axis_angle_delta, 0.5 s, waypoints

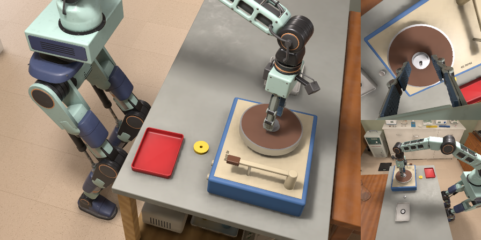R 684 -162 934, 0 -1 -100, -24 -97 1, 54. Base. Camera 667 -1010 1822, -19 64 -75, 95 30 1

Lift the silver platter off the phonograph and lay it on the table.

position: -0.1 0.0 -1.7; rotation: -0.20 -0.98 0.02 0.2
base: 0.0 0.0 0.0
